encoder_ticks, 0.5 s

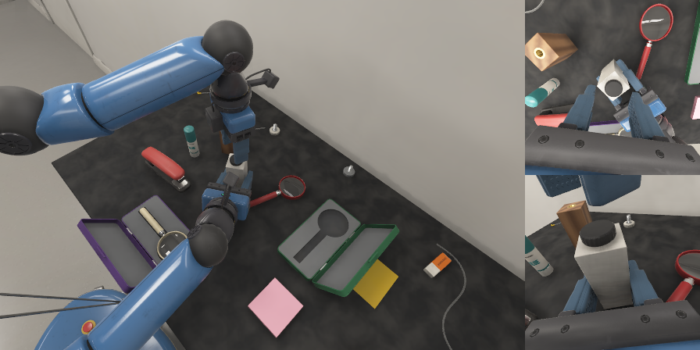R joints 1 0 95 47 -37 129, 620 -121 36, 83 44 -34, 47 -88 0, 44. L joints -32 55 52 0 -108 -170, 616 -121 145, 0 0 -100, -38 -92 0, 49. Torso joints 669. Base. Camera 333 -415 619, 46 35 -82, 64 -77 3
2055,2045,3133,2587,1623,3514,44,1682,2679,2640,2049,824,111,49,669,0,0,2048

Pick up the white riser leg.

2055,2045,3132,2588,1623,3512,34,1682,2671,2595,2049,878,112,40,669,0,0,2048
